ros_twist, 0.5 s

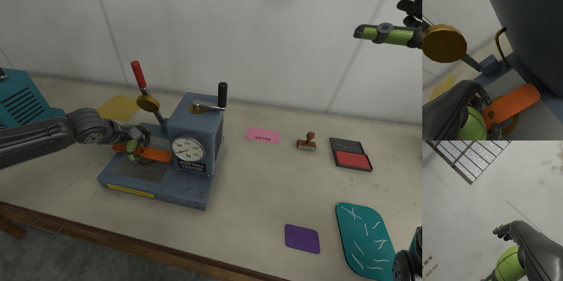R 464 -138 491, 58 80 14, 73 -59 35, 96, tips 15 -12 123, 21 106 124, 4 106 125, -13 107 122, -28 104 102. L 476 338 69, 1 -8 -100, -100 0 -1, 22, tips 16 -21 107, 17 -71 108, 6 -45 63, -10 -42 56, -22 -42 51. Camera 101 21 550, 70 17 -70, 24 -97 0

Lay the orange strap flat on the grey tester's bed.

right_twist: {linear: {x: 0.000, y: 0.000, z: 0.000}, angular: {x: 0.00, y: 0.00, z: 0.00}}
right_gripper: {position: 0.096}
right_thumb: {thumb_x: 0.000, thumb_y: 0.000, thumb_z: 0.000}
right_index: {index_x: 0.000, index_y: 0.000, index_z: 0.000}
right_middle: {middle_x: 0.000, middle_y: 0.000, middle_z: 0.000}
right_ring: {ring_x: 0.000, ring_y: 0.000, ring_z: 0.000}
right_little: {little_x: 0.000, little_y: 0.000, little_z: 0.000}
left_twist: {linear: {x: 0.002, y: 0.001, z: -0.039}, angular: {x: 0.00, y: 0.00, z: 0.00}}
left_gripper: {position: 0.007}
left_thumb: {thumb_x: 0.000, thumb_y: 0.000, thumb_z: 0.000}
left_index: {index_x: 0.000, index_y: 0.000, index_z: 0.000}
left_middle: {middle_x: 0.000, middle_y: 0.000, middle_z: 0.000}
left_ring: {ring_x: 0.000, ring_y: 0.000, ring_z: 0.000}
left_little: {little_x: 0.000, little_y: 0.000, little_z: 0.000}
